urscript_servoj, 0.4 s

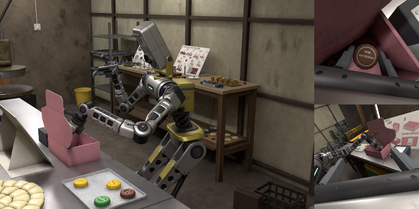R joints 25 36 34 127 -65 88 -6, 338 -231 314, 39 92 -7, 90 -40 -16, 110. L joints 57 36 -42 87 -122 78 5, 603 193 68, 50 -28 -82, -49 -87 0, 57. Torso joints 288. Base. Camera 674 1996 703, -28 -93 -25, -96 29 0
servoj([0.4358, 0.6295, 0.5935, 2.2251, -1.1412, 1.5294, -0.1016]) # right
rq_move(0) # right
servoj([0.9933, 0.6319, -0.7402, 1.5252, -2.1365, 1.3561, 0.0834]) # left
rq_move(123) # left
set_torso([0.288])
set_base([0.000, 0.000, 0.0000])

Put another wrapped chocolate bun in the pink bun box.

servoj([0.9365, 0.6079, -0.7682, 1.4730, -2.1760, 1.2616, 0.0613]) # left
rq_move(132) # left
